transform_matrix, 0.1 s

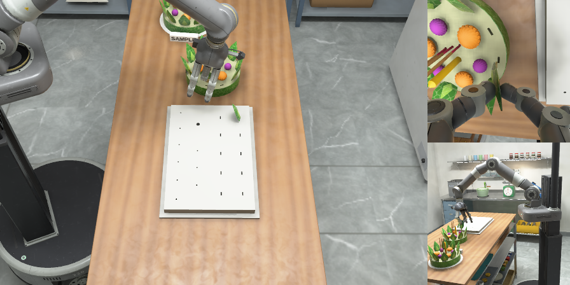R 644 -149 130, -5 28 -96, -60 -77 -20, 3, tips 0 -15 175, 30 96 176, 0 10 178, -30 95 176. Base. Camera 182 -1234 1293, 25 55 -80, 92 -40 1
matrix: 0.798 -0.602 -0.045 0.644 -0.568 -0.774 0.278 -0.149 -0.202 -0.196 -0.960 0.130; gripper: 0.003; thumb: 0.000 -0.015 0.175; index: 0.030 0.096 0.176; middle: 0.000 0.010 0.178; ring: -0.030 0.095 0.176
base: 0.000 0.000 0.000

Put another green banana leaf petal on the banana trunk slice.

matrix: 0.797 -0.602 -0.045 0.644 -0.569 -0.774 0.277 -0.150 -0.202 -0.195 -0.960 0.121; gripper: 0.000; thumb: 0.000 -0.008 0.173; middle: 0.000 0.000 0.173
